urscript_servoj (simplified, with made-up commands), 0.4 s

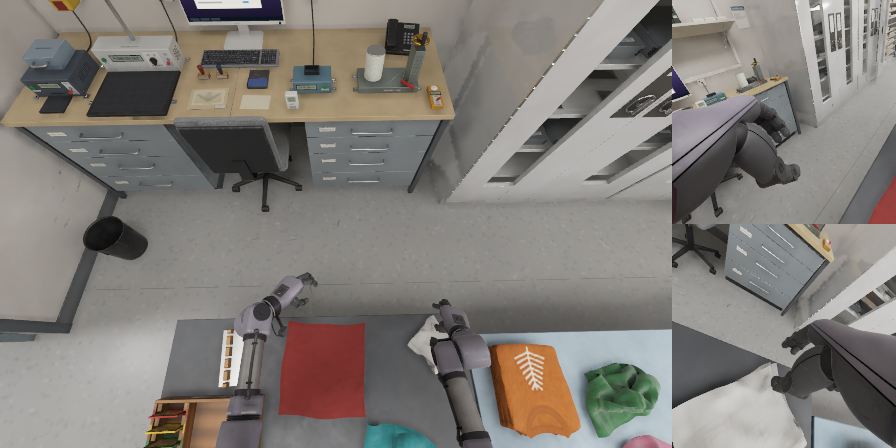R joints -27 10 92 -2 -36 21, 267 -348 840, -12 3 -99, 97 -23 -12, 54, tips 17 35 125, 26 104 125, 5 103 125, -11 41 66, -27 38 60. L joints -13 -4 92 54 -48 -51, 374 82 890, 8 -47 -88, -86 42 -30, 43, tips 15 -18 124, 23 -76 125, 5 -76 125, -11 -40 66, -27 -37 59. Torso joints 687. Base. Camera 220 -2 1777, 41 -1 -91, -3 -100 0
right: servoj([-0.4728, 0.1667, 1.6060, -0.0389, -0.6290, 0.3736])
right: rq_move(112)
right: set_thumb([0.017, 0.035, 0.125])
right: set_index([0.026, 0.104, 0.125])
right: set_middle([0.005, 0.103, 0.125])
right: set_ring([-0.011, 0.041, 0.066])
right: set_little([-0.027, 0.038, 0.060])
left: servoj([-0.2327, -0.0760, 1.6002, 0.9338, -0.8326, -0.8869])
left: rq_move(141)
left: set_thumb([0.015, -0.018, 0.124])
left: set_index([0.023, -0.076, 0.125])
left: set_middle([0.005, -0.076, 0.125])
left: set_ring([-0.011, -0.040, 0.066])
left: set_little([-0.027, -0.037, 0.059])
set_torso([0.687])
set_base([0.000, 0.000, 0.0000])

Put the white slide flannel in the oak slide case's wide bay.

right: servoj([-0.4843, 0.1730, 1.6234, 0.0764, -0.6074, 0.1650])
right: rq_move(113)
right: set_thumb([0.017, 0.035, 0.124])
right: set_index([0.025, 0.104, 0.125])
right: set_ring([-0.011, 0.041, 0.065])
right: set_little([-0.027, 0.037, 0.059])
left: set_index([0.024, -0.076, 0.125])
left: set_ring([-0.012, -0.040, 0.065])
